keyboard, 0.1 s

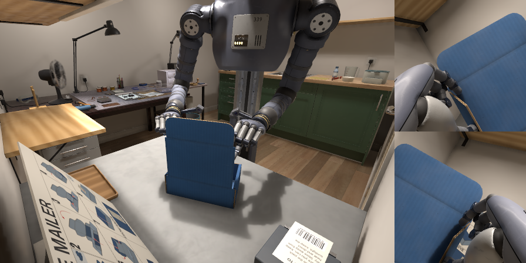R -72 265 543, 6 65 -76, -10 -75 -65, 35, tips 16 12 124, 15 81 125, 6 43 74, -10 40 66, -21 39 60. L 100 265 487, -50 65 -57, 31 75 58, 34, tips 16 -13 124, 15 -81 125, 6 -43 74, -10 -40 66, -22 -39 59. Base. Camera 440, 0 39 92, 100 0 0

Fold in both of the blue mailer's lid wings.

R> thumb 0 0 1 L> s1 index 0 2 0
